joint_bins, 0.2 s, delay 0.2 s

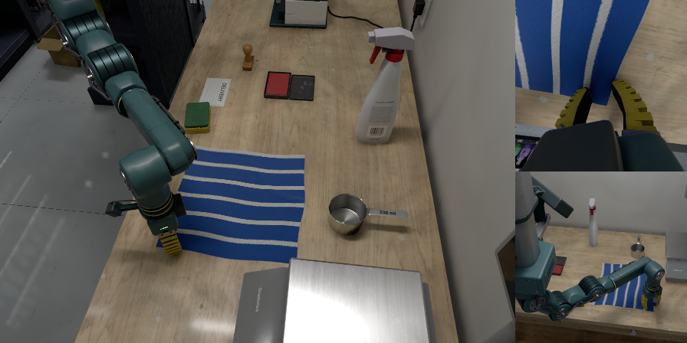R joints 48 35 43 17 0 -95 -76, 316 -444 9, 0 0 -100, 46 -89 0, 37. Torso joints 303. Base. Camera 580 -823 747, -11 62 -78, 99 13 -4

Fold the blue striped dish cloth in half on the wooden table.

128 128 128 128 128 128 128 99 128 128 128 128
